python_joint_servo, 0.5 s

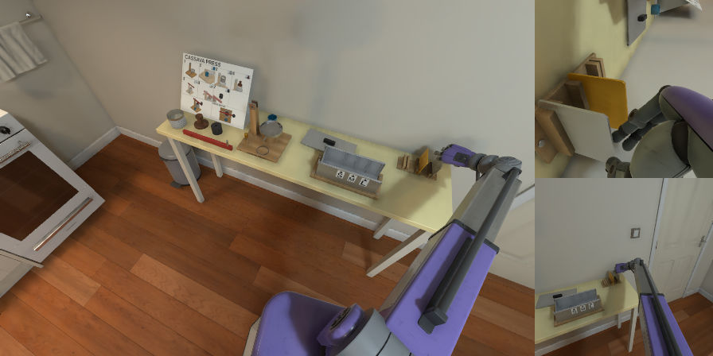R joints 34 83 305 59 -66 -147, 857 -360 102, 74 -16 -65, 21 98 0, 15, tips 15 32 122, 24 62 123, 6 63 123, -9 31 79, -18 32 70. Torso joints 646. Base. Head 16 53. Camera 28 190 818, 58 17 -80, 27 -96 0
arm.servo_j([0.597, 1.441, 0.305, 1.029, -1.154, -2.564])
arm.gripper.move(0.015)
arm.move_thumb(0.015, 0.032, 0.122)
arm.move_index(0.024, 0.062, 0.123)
arm.move_middle(0.006, 0.063, 0.123)
arm.move_ring(-0.009, 0.031, 0.079)
arm.move_little(-0.018, 0.032, 0.070)
torso.move(0.646)
base.move(0.000, 0.000, 0.000)
head.move(0.278, 0.925)

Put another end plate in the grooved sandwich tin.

arm.servo_j([0.598, 1.413, 0.307, 1.039, -1.137, -2.587])
arm.gripper.move(0.000)
arm.move_thumb(0.015, 0.041, 0.122)
arm.move_index(0.024, 0.055, 0.121)
arm.move_middle(0.006, 0.055, 0.123)
arm.move_ring(-0.009, 0.031, 0.078)
arm.move_little(-0.018, 0.032, 0.071)
base.move(0.000, 0.000, -0.001)
